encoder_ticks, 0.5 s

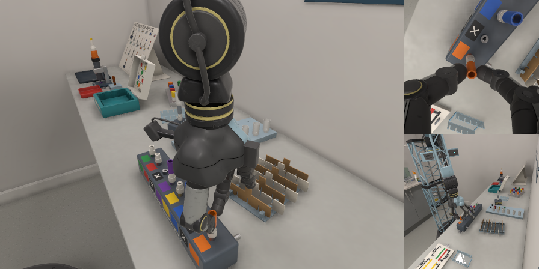R joints 38 68 3 105 -1 6 -72, 542 -328 120, 4 3 -100, 81 59 5, 11, tips 0 -18 175, 30 105 172, 0 16 177, -30 99 176. Torso joints 858. Base. Camera 405 -584 434, 37 78 -50, 90 -44 -2
2479,2817,2081,3246,2039,2119,1228,11,0,-18,175,30,105,172,0,16,177,-30,99,176,858,0,0,2048

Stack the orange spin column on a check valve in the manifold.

2465,2778,2079,3272,2053,2131,1229,17,0,-21,175,30,111,168,0,19,177,-30,109,170,858,0,0,2048
